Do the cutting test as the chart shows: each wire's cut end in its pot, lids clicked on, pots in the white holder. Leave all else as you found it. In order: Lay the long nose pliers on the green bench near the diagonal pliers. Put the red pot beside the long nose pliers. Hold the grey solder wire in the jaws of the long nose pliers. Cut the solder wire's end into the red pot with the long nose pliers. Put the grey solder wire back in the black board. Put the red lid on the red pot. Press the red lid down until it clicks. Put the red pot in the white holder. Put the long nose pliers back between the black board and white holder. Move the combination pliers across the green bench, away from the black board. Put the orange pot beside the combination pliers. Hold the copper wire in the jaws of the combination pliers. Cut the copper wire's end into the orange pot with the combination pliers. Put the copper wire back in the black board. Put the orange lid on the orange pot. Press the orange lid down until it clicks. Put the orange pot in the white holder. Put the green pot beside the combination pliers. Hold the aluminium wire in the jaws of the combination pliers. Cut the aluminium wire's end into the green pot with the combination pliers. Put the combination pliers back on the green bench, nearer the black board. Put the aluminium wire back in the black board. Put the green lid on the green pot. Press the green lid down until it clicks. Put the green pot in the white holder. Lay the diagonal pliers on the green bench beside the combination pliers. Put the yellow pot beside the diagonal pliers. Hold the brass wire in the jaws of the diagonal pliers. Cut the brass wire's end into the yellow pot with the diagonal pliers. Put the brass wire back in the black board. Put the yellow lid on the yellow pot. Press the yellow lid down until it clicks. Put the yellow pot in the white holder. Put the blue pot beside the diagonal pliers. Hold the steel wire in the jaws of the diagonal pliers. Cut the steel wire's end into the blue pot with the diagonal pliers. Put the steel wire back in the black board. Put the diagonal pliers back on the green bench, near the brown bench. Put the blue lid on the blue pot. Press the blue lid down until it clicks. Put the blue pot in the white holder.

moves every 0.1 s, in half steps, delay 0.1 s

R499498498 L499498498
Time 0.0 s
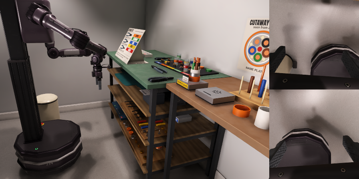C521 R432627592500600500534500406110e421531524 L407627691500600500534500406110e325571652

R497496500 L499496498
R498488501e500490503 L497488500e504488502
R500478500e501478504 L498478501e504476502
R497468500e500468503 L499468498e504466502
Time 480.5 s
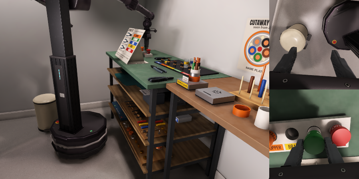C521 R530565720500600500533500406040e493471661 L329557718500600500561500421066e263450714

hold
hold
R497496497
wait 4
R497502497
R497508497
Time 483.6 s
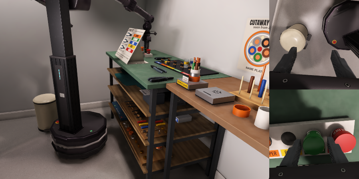C521 R530572720500600499533499406050e490473665 L329557718500600500561500421066e263450714

R497456497
R496444495
R496442495
R497462497
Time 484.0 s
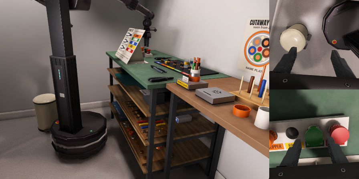C521 R530562720501600500533499406050e494470660 L329557718500600500561500421066e263450714

hold
hold
hold
hold
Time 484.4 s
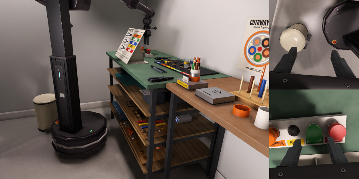C521 R530559720500600499533499406050e495469659 L329557718500600500561500421066e263450714

hold
hold
R499498496
hold
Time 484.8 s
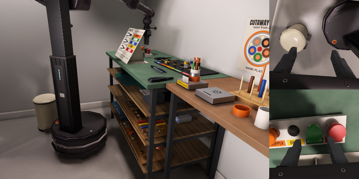C521 R530559720500600499533499406050e495469659 L329557718500600500561500421066e263450714

hold
hold
B498498500
R497498497 B491492500
B482483500
